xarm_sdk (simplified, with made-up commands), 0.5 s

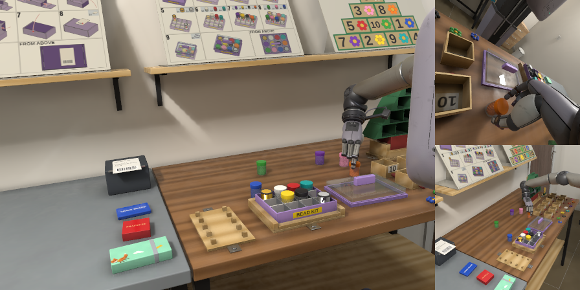R 482 -353 43, 0 0 -100, -50 87 0, 24, tips 12 14 105, 12 65 106, 6 37 62, -8 34 55. Base. Camera -98 452 367, 83 -50 -26, -53 -84 -7
arm.set_servo_cartesian([482.4, -352.9, 42.8, 179.9, 0.0, -150.0])
arm.set_gripper_position(258)
arm.move_thumb(12.2, 13.8, 104.7)
arm.move_index(12.4, 65.3, 105.9)
arm.move_middle(5.6, 36.5, 62.4)
arm.move_ring(-8.0, 34.0, 55.0)
base.move(0.0, 0.0, 0.0)

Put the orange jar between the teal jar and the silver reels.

arm.set_servo_cartesian([482.2, -353.2, 41.5, 180.0, 0.0, -150.0])
arm.set_gripper_position(150)
arm.move_thumb(12.2, 19.8, 104.7)
arm.move_index(12.4, 57.2, 105.9)
arm.move_middle(5.7, 36.6, 61.7)
arm.move_ring(-8.0, 34.0, 55.1)
base.move(0.1, 0.0, 0.0)
